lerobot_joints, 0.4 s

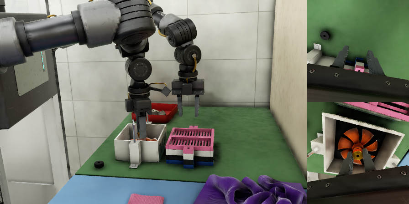R joints 101 -12 -106 94 -71 10 0, 422 72 65, 0 0 -100, 28 -96 0, 24. L joints 107 20 -123 87 -63 18 57, 583 206 82, 0 0 -100, 99 -17 0, 46. Torso joints 655. Base. Camera 501 -851 419, -4 96 -27, 100 3 -5
{"right_j1.pos": 100.9, "right_j2.pos": -11.7, "right_j3.pos": -106.4, "right_j4.pos": 94.1, "right_j5.pos": -70.7, "right_j6.pos": 9.6, "right_j7.pos": -0.5, "right_grip.pos": 21, "left_j1.pos": 107.5, "left_j2.pos": 19.8, "left_j3.pos": -123.3, "left_j4.pos": 87.1, "left_j5.pos": -63.5, "left_j6.pos": 17.7, "left_j7.pos": 56.8, "left_grip.pos": 42, "t1.pos": 655.0, "forward.pos": 0.0, "left.pos": 0.0, "turn_left.pos": 0.0}

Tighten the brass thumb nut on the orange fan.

{"right_j1.pos": 100.7, "right_j2.pos": -11.5, "right_j3.pos": -106.3, "right_j4.pos": 94.4, "right_j5.pos": -70.7, "right_j6.pos": 9.1, "right_j7.pos": 53.8, "right_grip.pos": 0, "left_j1.pos": 107.4, "left_j2.pos": 19.8, "left_j3.pos": -123.3, "left_j4.pos": 87.1, "left_j5.pos": -63.4, "left_j6.pos": 17.7, "left_j7.pos": 56.8, "left_grip.pos": 42, "t1.pos": 655.7, "forward.pos": 0.1, "left.pos": 0.0, "turn_left.pos": 0.0}
